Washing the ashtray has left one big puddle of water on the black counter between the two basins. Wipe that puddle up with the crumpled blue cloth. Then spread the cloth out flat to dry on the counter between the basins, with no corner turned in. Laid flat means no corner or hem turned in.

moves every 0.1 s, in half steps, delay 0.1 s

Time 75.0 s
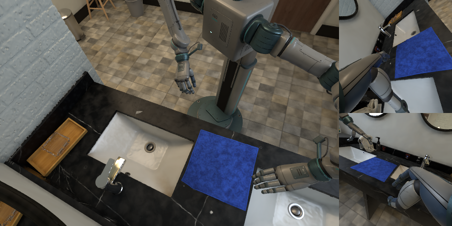C559 R514675386539588473468486406031t515525622i521570623m504571623r488571619l473572608e480579482 L586674282500600495599501511093t515537605i522370599m504368603r488368599l468376576e642636362

L556494508508486499500
L536496506506492499500
L517498503
hold
hold
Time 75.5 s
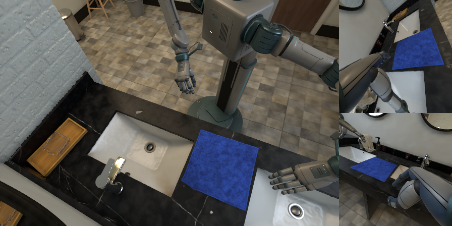C559 R514675386539588473468486406031t515525622i521570623m504571623r488571619l473572608e480579482 L595673283500600500598500518093t515537605i522370599m504368603r488368599l468376576e645636365

hold
hold
hold
hold
hold
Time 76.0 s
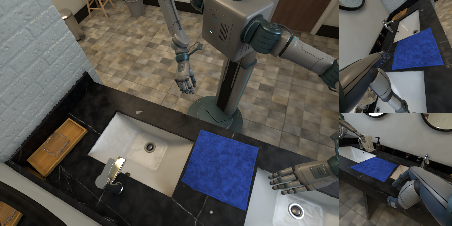C559 R514675386539588473468486406031t515525622i521570623m504571623r488571619l473572608e480579482 L595673283500600500598500518093t515537605i522370599m504368603r488368599l468376576e645636365

hold
hold
hold
hold
hold
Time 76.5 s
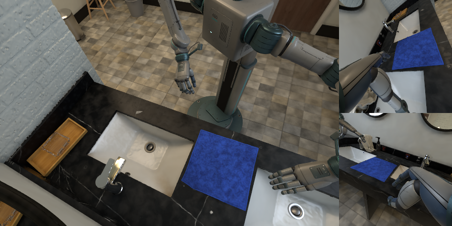C559 R514675386539588473468486406031t515525622i521570623m504571623r488571619l473572608e480579482 L595673283500600500598500518093t515537605i522370599m504368603r488368599l468376576e645636365

hold
hold
hold
hold
hold
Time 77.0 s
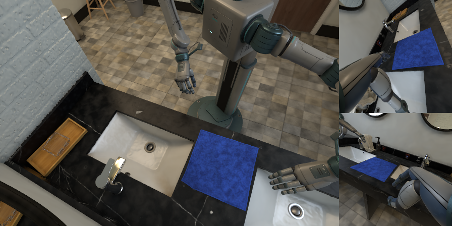C559 R514675386539588473468486406031t515525622i521570623m504571623r488571619l473572608e480579482 L595673283500600500598500518093t515537605i522370599m504368603r488368599l468376576e645636365

done
